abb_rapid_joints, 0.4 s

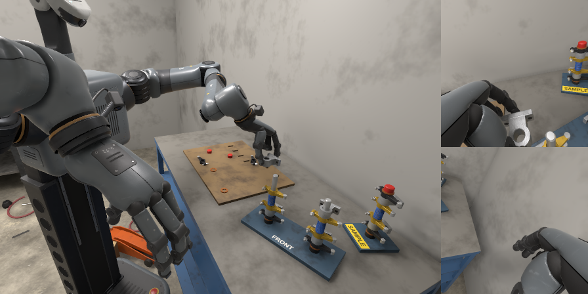R joints 58 88 -32 105 -98 79 -146, 548 -258 331, 0 0 -100, 100 0 0, 96, tips 17 -13 122, 29 106 123, 6 107 125, -18 107 121. L joints 76 74 -73 123 58 -94 141, 597 224 227, 29 -20 -94, -37 -93 8, 28, tips 17 -16 123, 26 -77 125, 6 -45 64, -14 -43 57. Torso joints 688. Base. Camera 743 -440 586, -38 81 -44, 90 44 3
T_ROB_R: MoveAbsJ [57.7,87.8,-31.5,105.5,-98.0,79.2,-146.4], vmax, fine, tool0;
T_ROB_R: g_MoveTo 96.0;
T_ROB_R: Set_thumb [16.8,-12.7,121.9];
T_ROB_R: Set_index [29.1,106.0,123.5];
T_ROB_R: Set_middle [5.6,107.0,124.6];
T_ROB_R: Set_ring [-18.0,106.8,121.1];
T_ROB_L: MoveAbsJ [75.7,74.2,-73.2,122.9,57.7,-93.6,141.5], vmax, fine, tool0;
T_ROB_L: g_MoveTo 28.4;
T_ROB_L: Set_thumb [16.7,-15.9,123.3];
T_ROB_L: Set_index [26.2,-76.7,124.9];
T_ROB_L: Set_middle [5.6,-44.8,63.5];
T_ROB_L: Set_ring [-13.6,-43.1,56.8];
Set_torso [688.3];
Set_base [0.0,0.0,0.0];

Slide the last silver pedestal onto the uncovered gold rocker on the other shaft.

T_ROB_R: MoveAbsJ [57.9,87.6,-31.6,105.6,-98.1,79.4,-146.2], vmax, fine, tool0;
T_ROB_L: MoveAbsJ [78.4,66.2,-72.3,116.6,62.5,-105.3,152.7], vmax, fine, tool0;
T_ROB_L: g_MoveTo 13.1;
T_ROB_L: Set_thumb [20.4,-35.9,119.4];
T_ROB_L: Set_index [24.3,-56.0,120.0];
T_ROB_L: Set_middle [5.6,-44.9,63.4];
T_ROB_L: Set_ring [-13.5,-43.2,56.8];
